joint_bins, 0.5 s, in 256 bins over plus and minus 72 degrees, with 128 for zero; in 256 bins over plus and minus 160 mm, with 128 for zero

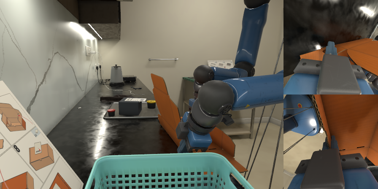R joints -30 8 90 0 -98 -61, 431 -14 879, 0 -1 -100, 100 2 0, 7. L joints 12 22 66 34 -88 -14, 580 198 896, 12 -55 -83, -4 -84 55, 0. Torso joints 788. Base. Camera 763 712 1167, -12 -98 -18, -99 12 -1

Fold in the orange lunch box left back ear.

128 128 128 128 128 128 0 107 106 170 105 129 153 0 128 128 128 128
